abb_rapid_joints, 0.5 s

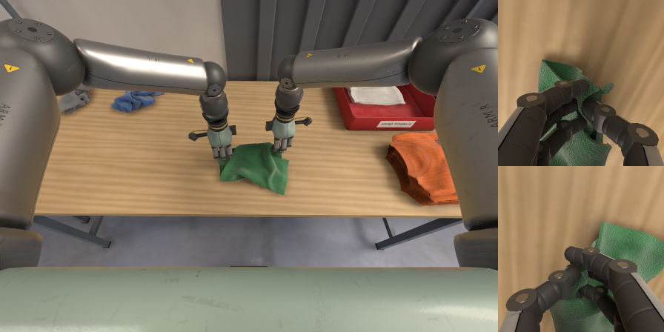R joints 98 15 -123 77 -61 14 -38, 600 -111 892, 0 0 -100, -98 -22 -1, 4, tips 0 -9 144, 23 -7 143, 0 13 146, -23 2 146. L joints 98 16 -121 85 -62 10 -12, 564 94 891, -1 -1 -100, 99 15 -1, 4, tips 0 11 144, 23 -1 145, 0 -10 146, -23 1 145. Torso joints 781. Base. Head 0 57. Camera 127 0 1493, 54 0 -84, 0 -100 0
T_ROB_R: MoveAbsJ [98.1,14.6,-123.0,77.4,-60.7,13.7,-38.2], vmax, fine, tool0;
T_ROB_R: g_MoveTo 4.0;
T_ROB_R: Set_thumb [0.0,-9.0,144.1];
T_ROB_R: Set_index [23.0,-7.0,143.3];
T_ROB_R: Set_middle [0.0,12.6,146.0];
T_ROB_R: Set_ring [-23.0,1.6,145.9];
T_ROB_L: MoveAbsJ [98.0,15.9,-120.7,85.1,-61.8,10.2,-11.6], vmax, fine, tool0;
T_ROB_L: g_MoveTo 3.5;
T_ROB_L: Set_thumb [0.0,11.3,144.2];
T_ROB_L: Set_index [23.0,-0.6,145.3];
T_ROB_L: Set_middle [0.0,-9.9,146.4];
T_ROB_L: Set_ring [-23.0,1.1,145.3];
Set_torso [780.7];
Set_base [0.0,0.0,0.0];
Set_head [0.0,57.3];

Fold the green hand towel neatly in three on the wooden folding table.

T_ROB_R: MoveAbsJ [104.5,17.3,-119.1,82.4,-66.9,17.0,-33.7], vmax, fine, tool0;
T_ROB_R: g_MoveTo 0.0;
T_ROB_R: Set_thumb [0.0,1.4,139.1];
T_ROB_R: Set_index [23.0,-7.1,143.3];
T_ROB_R: Set_middle [0.0,6.5,144.4];
T_ROB_R: Set_ring [-23.0,-2.8,144.0];
T_ROB_L: MoveAbsJ [105.7,16.9,-118.9,88.9,-65.9,15.4,-12.2], vmax, fine, tool0;
T_ROB_L: g_MoveTo 0.0;
T_ROB_L: Set_thumb [0.0,0.3,139.3];
T_ROB_L: Set_index [23.0,2.2,143.2];
T_ROB_L: Set_middle [0.0,-3.1,143.7];
T_ROB_L: Set_ring [-23.0,5.2,143.2];
Set_base [0.0,-0.1,0.0];
